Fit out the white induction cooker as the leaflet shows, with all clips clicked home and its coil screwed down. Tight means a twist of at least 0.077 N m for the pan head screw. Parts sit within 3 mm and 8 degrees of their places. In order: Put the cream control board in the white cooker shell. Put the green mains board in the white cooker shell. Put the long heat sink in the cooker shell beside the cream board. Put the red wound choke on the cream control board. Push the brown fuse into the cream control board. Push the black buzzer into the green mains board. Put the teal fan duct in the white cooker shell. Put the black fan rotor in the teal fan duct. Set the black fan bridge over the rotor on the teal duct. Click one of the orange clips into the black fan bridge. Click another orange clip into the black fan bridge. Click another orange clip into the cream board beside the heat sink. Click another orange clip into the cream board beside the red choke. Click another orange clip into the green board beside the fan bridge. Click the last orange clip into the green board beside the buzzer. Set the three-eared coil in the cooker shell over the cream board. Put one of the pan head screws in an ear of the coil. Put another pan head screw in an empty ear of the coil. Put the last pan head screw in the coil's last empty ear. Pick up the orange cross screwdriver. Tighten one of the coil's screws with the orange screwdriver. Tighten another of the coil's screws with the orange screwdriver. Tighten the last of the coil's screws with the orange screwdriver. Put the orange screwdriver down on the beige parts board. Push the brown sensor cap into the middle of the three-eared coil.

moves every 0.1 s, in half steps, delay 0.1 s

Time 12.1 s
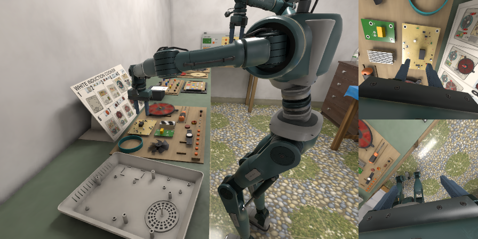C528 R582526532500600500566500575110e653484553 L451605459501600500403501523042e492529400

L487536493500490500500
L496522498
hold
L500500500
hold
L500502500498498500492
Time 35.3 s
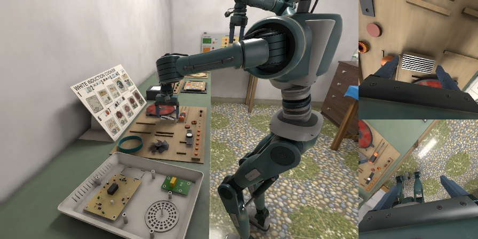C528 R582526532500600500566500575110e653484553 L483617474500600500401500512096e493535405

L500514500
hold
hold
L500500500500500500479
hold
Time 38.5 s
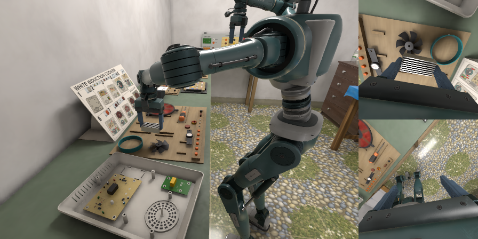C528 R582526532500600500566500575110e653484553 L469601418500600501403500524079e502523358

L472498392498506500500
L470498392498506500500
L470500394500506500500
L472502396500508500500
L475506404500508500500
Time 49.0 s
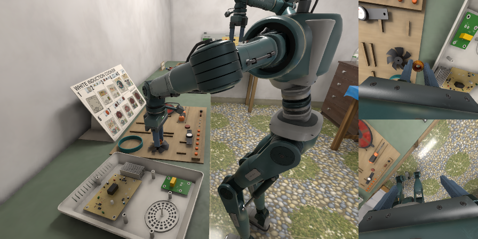C528 R582526532500600500566500575110e653484553 L479603393501600501474501403028e519519338

L447500402498504500500e519500484
L447500402498504502500e515500487
L445500403500504502500e506498495
L445500405500504500500e498500500
L447500404500504500500e490504505
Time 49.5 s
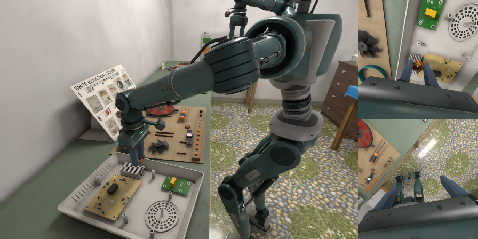C528 R582526532500600500566500575110e653484553 L464603366500600501471501404028e524518334

L447500404500504502500e485506509
L449502408500504502500e479508516
L462518431
L474538456498502500500
L486548479
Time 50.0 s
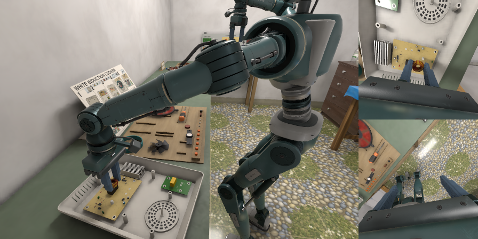C528 R582526532500600500566500575110e653484553 L451605343500600501468501405028e519520337

L497544492
L502526498
L500510500
hold
hold
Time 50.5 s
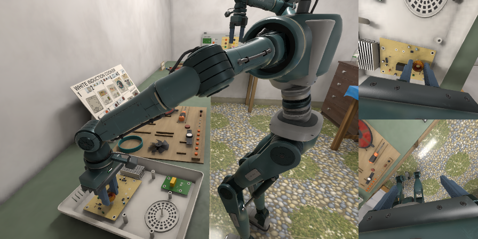C528 R582526532500600500566500575110e653484553 L450613340500600500468500405028e515522342

L502508502500502500500
L502518502
L502520502
L500518500
L500516500
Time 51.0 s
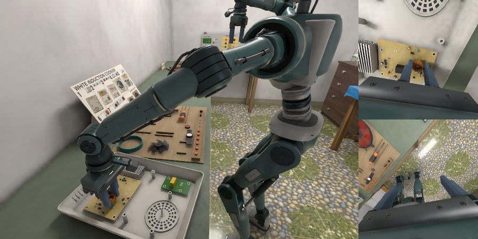C528 R582526532500600500566500575110e653484553 L450616340500600500467500406028e514523343

L500514500
L500508500
hold
L500500500
hold
L500500500500500500512
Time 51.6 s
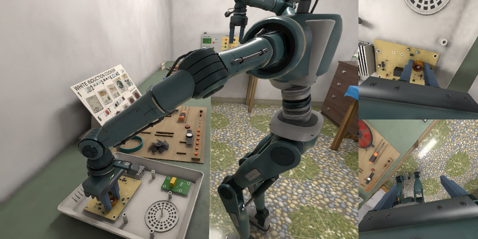C528 R582526532500600500566500575110e653484553 L450619340500600500467500406028e512524344

hold
hold
hold
L500498500
L500482500
L500462502500500500494
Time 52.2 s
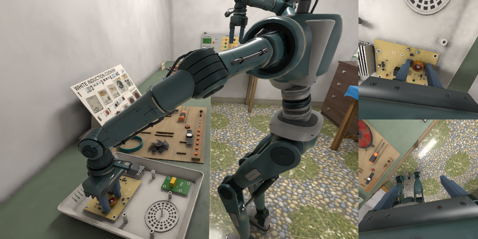C528 R582526532500600500566500575110e653484553 L450619340500600500467500406040e512524344

L507444513500504500500
L517438531500508500500
L534456559500516500500
L548484586500524500500
L555500599500528500500
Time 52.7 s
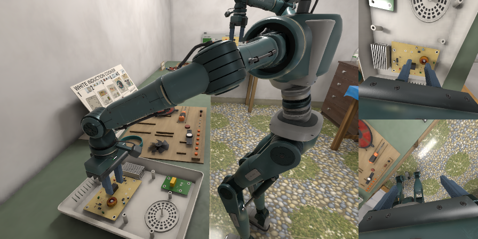C528 R582526532500600500566500575110e652484553 L454607347499600500461500408034e520519337

Re500498500 L557502599500528500500e515500489
L559500601502528500500
L555500601502528500500
L557502601500528498500
L557500599500528498500
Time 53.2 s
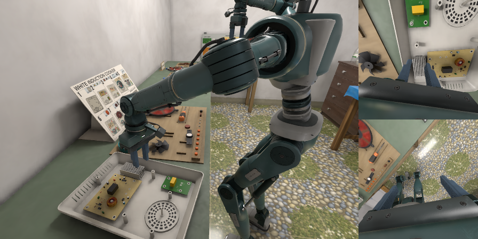C528 R582526532500600500566500575110e653484553 L469607374499600500439500421034e523518335

L557500599500528498500
L557502601500528500500
L555500601502528500500
L555500599502528500500
L557500601500528500500
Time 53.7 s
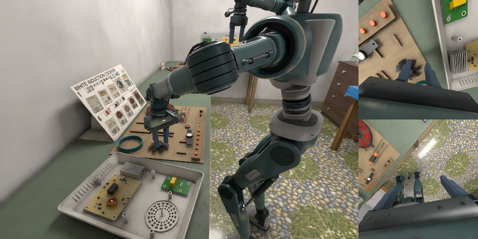C528 R582526532500600500566500575110e653484553 L484607400499600500421500439034e515520341

L557500601500528500500
L555500599500528498500e446516569
L555502599500528498500
L555500599500528500500
L559500601502528500500
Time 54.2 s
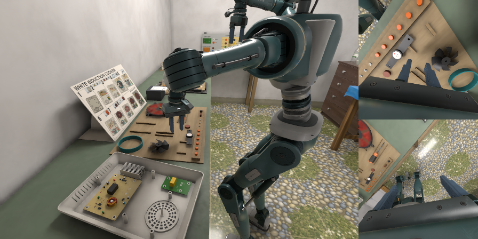C528 R582526532500600500566500575110e653484553 L498607427500600500408500462034e502525358

L557500599502526500500
L557500601500528500500
L555500601500528500500e477518617
L555500601500528500500e485514616
L555500599500528500500e495512617
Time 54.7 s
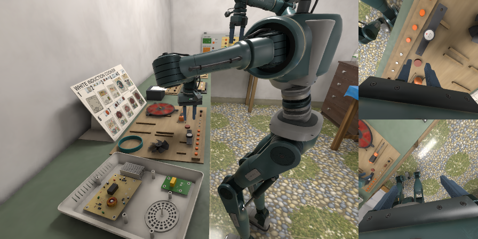C528 R582526532500600500566500575110e653484553 L514607454500600500401500487034e493531386

L557498599502528498500e505512616
L557498599502528498500
L552502590502524500500
L536514563500518500500
L519526532500510500500
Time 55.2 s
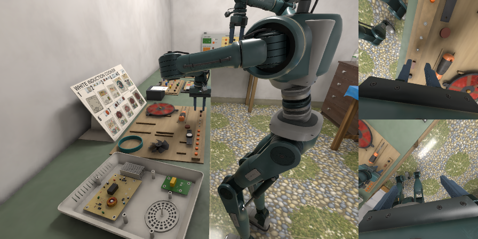C528 R582526532500600500566500575110e653484553 L528607480500600500401500512034e495535416

L507520511
hold
hold
L500502500
hold
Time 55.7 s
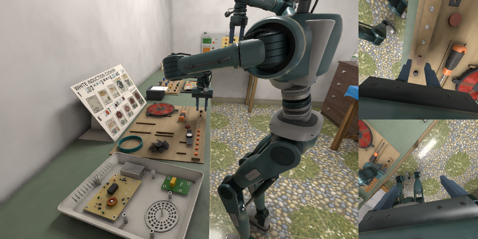C528 R582526532500600500566500575110e653484553 L531611484500600500401500516034e497537421

L498510500500500500492
L496526500
L496536500
L498534500
L500524500
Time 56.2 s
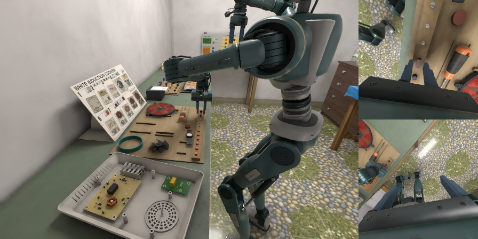C528 R582526532500600500566500575110e653484553 L530616484500600500401500516026e497539421

L500512500
hold
hold
L500500500500500502474
hold
L500500500500500500500
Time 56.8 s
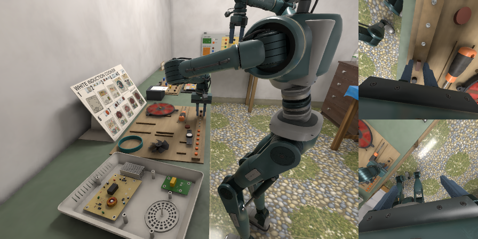C528 R582526532500600500566500575110e653484553 L530619484500600500401500516022e498541421

hold
L500500500
hold
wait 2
L500482500
L500462500
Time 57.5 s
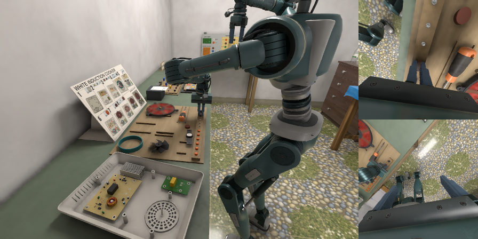C528 R582526532500600500566500575110e653484553 L530619484500600500401500516009e498541421

L498440498
L493430489
L476440458
L461464427500502500500
L450486410500504500500e481476401
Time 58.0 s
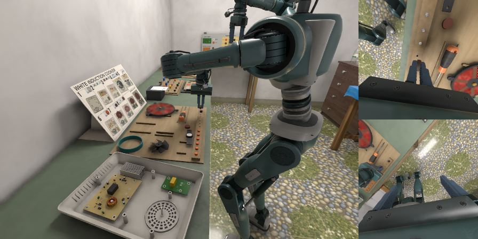C528 R582526532500600500566500575110e653484553 L528605480499600500401499516009e494534416

L447496404500504500500e488476393
L447500402500504500500
L447502402498504500500
L447502402498504500500
L447500402498504500500
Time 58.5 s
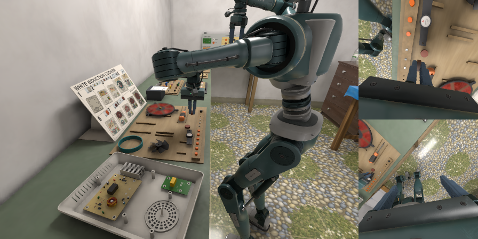C528 R582526532500600500566500575110e653484553 L515603455500600501402499520009e492528387

L447500402500504500500
L447500404500504500500
L447502402498504500500
L447502402498504500500
L447500402500504500500
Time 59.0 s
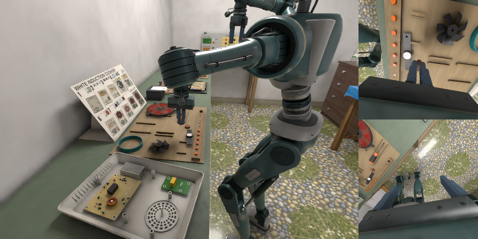C528 R582526532500600500566500575110e653484553 L501603430500600501403499523009e501524359

L447500402500504500500
L449500404500504500500
L447500404498504500500
L447500404498504500500
L447500404500504500500
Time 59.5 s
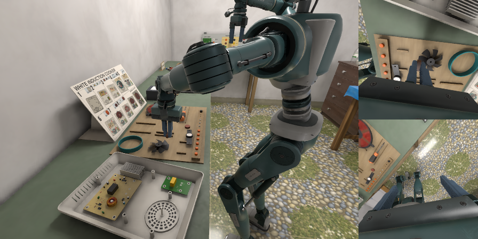C528 R582526532500600500566500575110e653484553 L487603404500600501404499527009e515520341

Re502500500 L449500404500504500500e539498468
L449500404500506500500
L447500406
L447500404500504502500
L447500404500504502500
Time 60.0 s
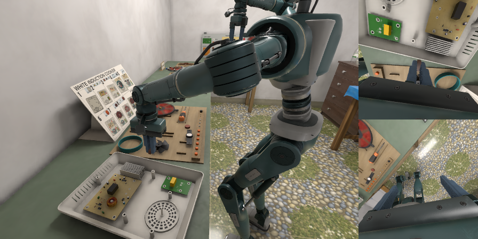C528 R582526532500600500566500575110e653484552 L473603379500600501405500530009e525519333

L449500406498504500500
L452506412498504500500
L459516425500504500500
L474536452
L488550477
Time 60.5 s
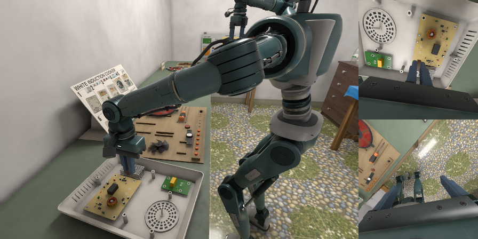C528 R582526532500600500566500575110e653484552 L460604355500600501406499533009e525518333

L495552492
L500546498
L500528502
hold
hold
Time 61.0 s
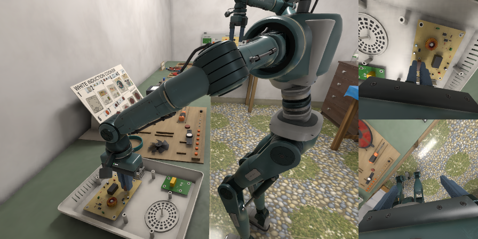C528 R582526532500600500566500575110e653484552 L458616352499600501406499534009e519520337

hold
L500506500498502500500
L500514498
L500518498
L500516500
hold
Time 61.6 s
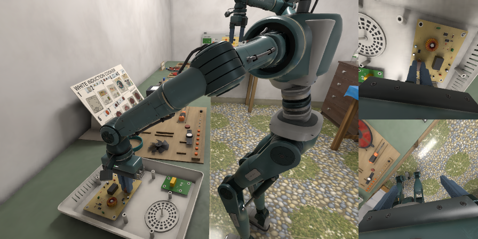C528 R582526532500600500566500575110e653484552 L458618352499600500406499534009e518520338

hold
L500502500
hold
L500502500500500500510
L500502500500500500505
hold
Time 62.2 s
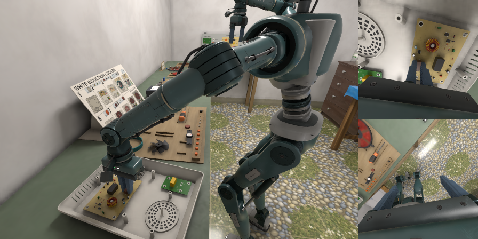C528 R582526532500600500566500575110e653484552 L458619352499600500406499535014e518521339

hold
L500496500
L500484500
L500474498
L500478498
hold
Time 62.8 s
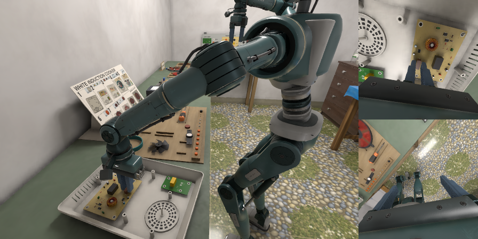C528 R582526532500600500566500575110e653484552 L458616352499600500406499535014e519520337

hold
L500502500500500500493
hold
L500500500
hold
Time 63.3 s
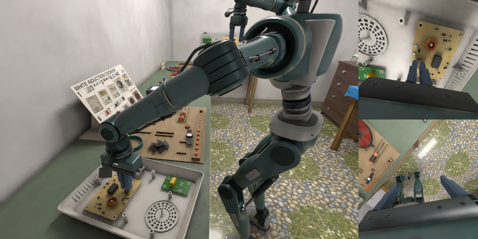C528 R582526532500600500566500575110e653484552 L458615351499600500406499534004e520520337

hold
L500510500
L500520500
L500524500
L500530500
L500532500
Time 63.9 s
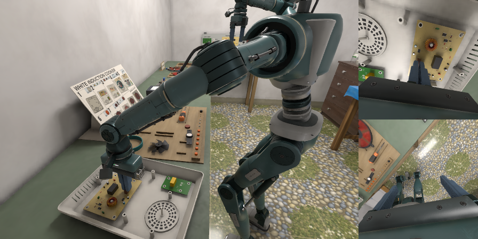C528 R582526532500600500566500575110e653484552 L458616352499600500406499534003e519520338

hold
hold
R496520504 L500512500
R501542512 L502492502500500498537
R508568521 L505460512500498500500e524496482
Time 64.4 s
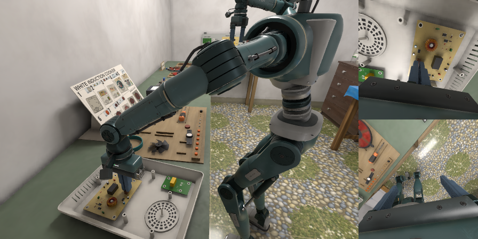C528 R583527532500600500566500575110e653485553 L458616351499600500406499534003e519520338

R517584529e513528507 L512436525500492502500e536496473
R521594532e527544514 L529448556500482502500
R519598532e532552515 L544480586500474500500
R517602535e527552512 L553500600500470498500
R517598535e521540506 L552500602500470500500
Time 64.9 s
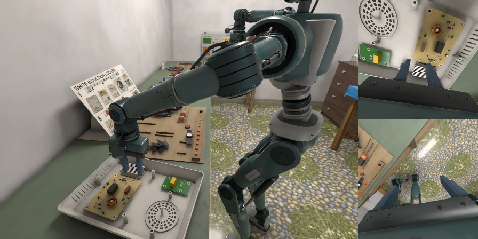C528 R586550539501600500566500575110e659496556 L464607363499600500403499523040e525519333

R517594531 L552500602500470500500
R515588529 L554500604500468500500
R512572523 L554502604500468500500
R510550517 L552502602502468500500
R505524510 L552500602502468500500
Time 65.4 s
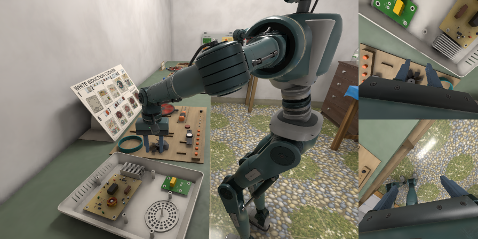C528 R591574547501600500566500575110e663506558 L478607390499600499400499496040e520520337

L552500602500470500500
R500500500 L554502604500470498500
L552502602502468500500
L552500602502468500500e446512573
L554500604500468500500e446514585
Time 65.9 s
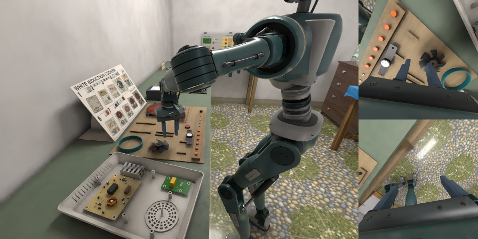C528 R591577548501600500566499575110e664507558 L492607417499600499405499468040e507523350

L552498602500468500500e450514593
L552500602502468500500e457514598
L552500602502470500500e465520602
L552500602500470500500e472522607
L553502602500468500500e480522614
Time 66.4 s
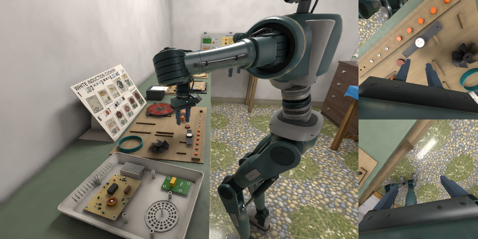C528 R591577548501600500566499575110e664507558 L506607444499600500418499443040e494527375

L553500602502468500500e488518610
L554500604502470500500
L552500604502470500500
L553500602500470498500
L553498600500468500500
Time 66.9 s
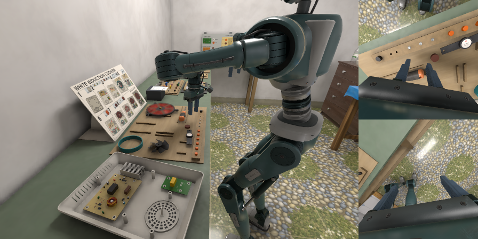C528 R591577548501600500566499575110e664507558 L519607472499600499437499423040e492533406

L551500598500470500500
L546502590502474500500
L532516563502482500500
L517528533502490500500
L505524510
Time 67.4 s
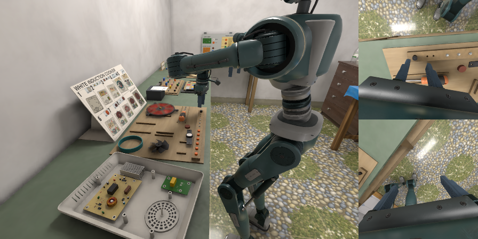C528 R591577549501600500566499575110e664507558 L532608495500600499457499410040e501538430

hold
hold
L500500500500500500500
L500504500500500500492
L500516500
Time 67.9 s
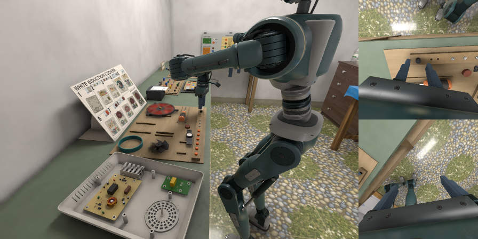C528 R591577548501600500566499575110e664507558 L532611497500600499459500409040e502540431

L498530500
L500534500
L500530498
L500518500
L500506500
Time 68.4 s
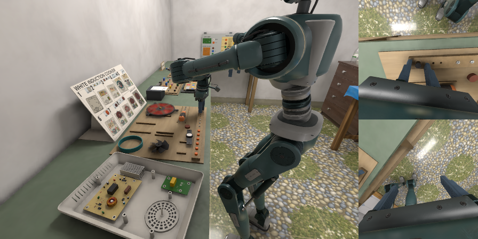C528 R591577548501600500566499575110e664507558 L532618496500600499459499409032e503543431

Le500494504
L500498500500498500476
hold
L500500500500500500500
hold
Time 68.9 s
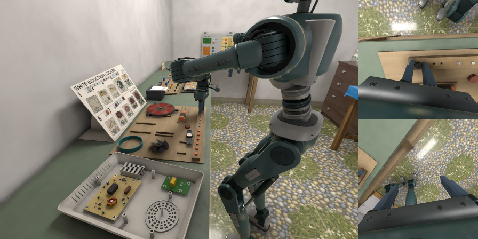C528 R591577548501600500566499575110e664507558 L532619496500600499460500409017e503543432

hold
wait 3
L500484500
L500464500
L498438496
L497426486
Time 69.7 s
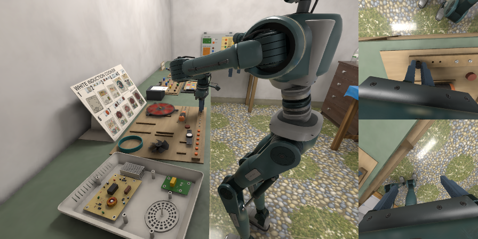C528 R591577548501600500566499575110e664507558 L532615496500600500459500409015e502541431

L490440453500502500500
L481464419
L477486398498504500500
L476498392498504500500
L476502392498504500500e478484394
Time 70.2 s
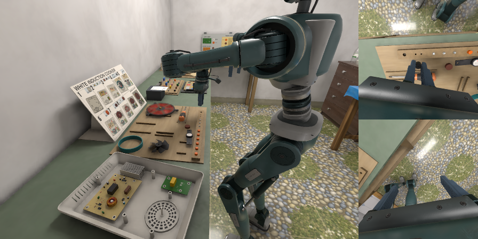C528 R591577548501600500566499575110e664507558 L529602482500600500458500409015e495534417

L476502392500504500500e488484391
L476500390500504500500e495480384
L474500392498504500500e505484383
L474500392498504500500e517484382
L476502392498504500500
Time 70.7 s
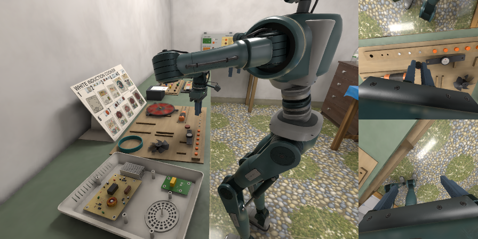C528 R591577548501600500566499575110e664507558 L522602453500600500454500411015e492530387

L476500392498504500500
L476500392500504500500
L476500390500504500500
L476502390498504500500
L476500392498504500500
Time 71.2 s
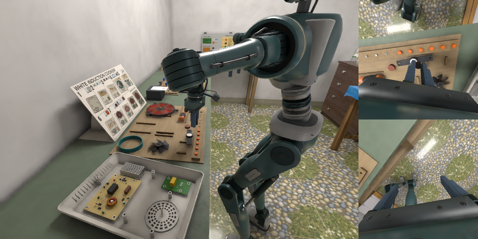C528 R591577548501600500566499575110e664507558 L516602424499600500451500413015e505524354

L476500392500504500500
L476500390500504500500e603472416
L474500388498504500500e604474430
L474500390498504500500
L476500392500506498500
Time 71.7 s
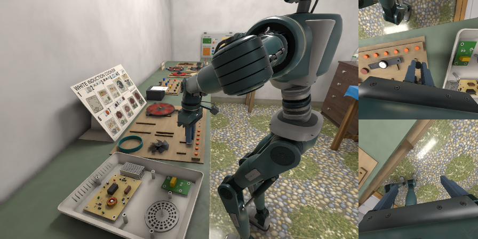C528 R591577548501600500566499575110e664507558 L510602395499600500448500415015e530517330

L476500392
L476500394500504500500e574480477
L479506402498504500500
L482516415498504500500
L487534443
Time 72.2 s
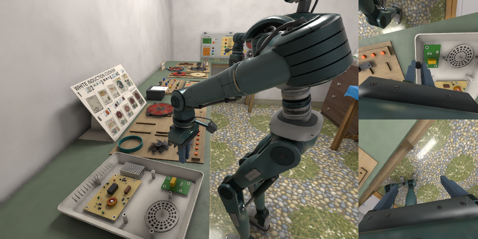C528 R591577548501600500566499575110e664507558 L504603367500600500445500417015e550510322

L493550472500502500500
L497554492e474514504
L500546498e478516504
L500526500
L500510500
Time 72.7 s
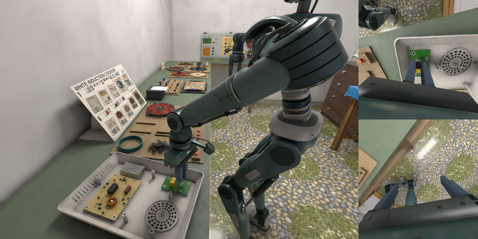C528 R591577548501600500566499575110e664507558 L502614359500600500443500418015e547512323

hold
hold
L500508502
L500516502
L500518502
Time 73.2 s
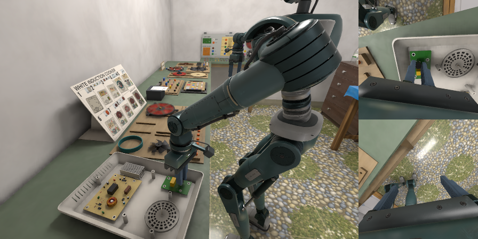C528 R591577548501600500566499575110e664507558 L502616359500600500444500417015e546512323

L500514500
L500508500500500502500
hold
hold
hold
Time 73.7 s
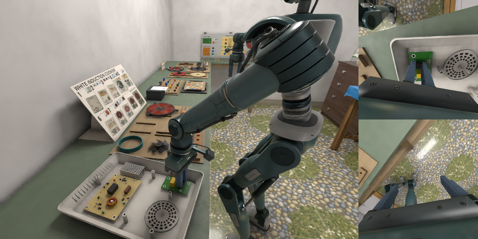C528 R591577548501600500566499575110e664507558 L502619359499600500443499417015e544513324

hold
L500502500500500500510
L500502500500500500505
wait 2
L500492500
L500482500
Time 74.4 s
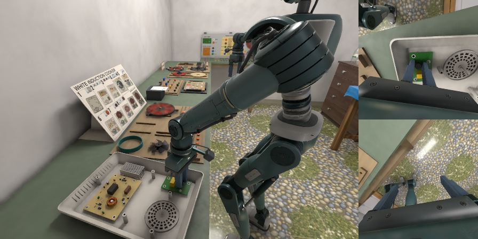C528 R591577548501600500566499575110e664507558 L502619359499600500444499417020e544513324

L502480500
L500488500
hold
hold
L500500500500500500487
